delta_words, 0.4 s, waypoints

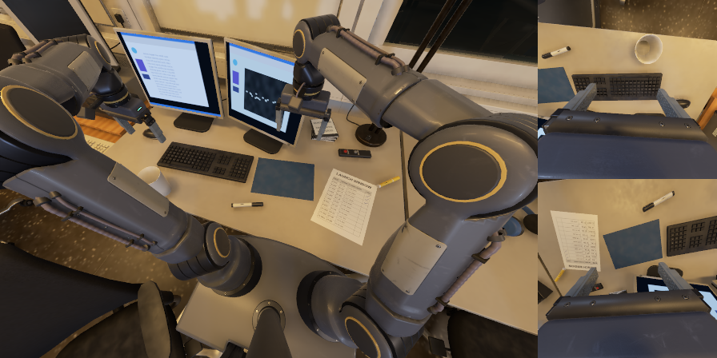R 89 372 396, 0 100 0, -95 0 32, 110. L -392 410 422, 0 100 0, -95 1 32, 110. Camera 716, 0 85 53, 100 0 0

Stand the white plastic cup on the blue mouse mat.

R right 0 tipaway 0 L left 76 down 82 near 38 tipaway 0
